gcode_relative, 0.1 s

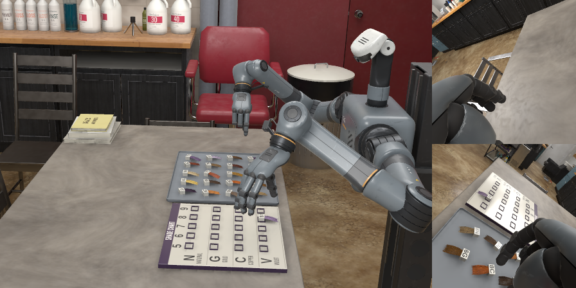R 447 -284 939, -1 4 -100, 13 99 4, 23, tips 16 19 123, 26 73 125, 6 44 74, -13 40 67. L 433 444 1003, 0 0 -100, -71 -70 0, 96, tips 17 13 122, 29 -106 123, 6 -107 125, -18 -107 121. Base. Camera 522 1782 1633, 1 -94 -34, -100 -2 2

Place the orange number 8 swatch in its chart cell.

M100 (base) 0.0 0.0 2.8
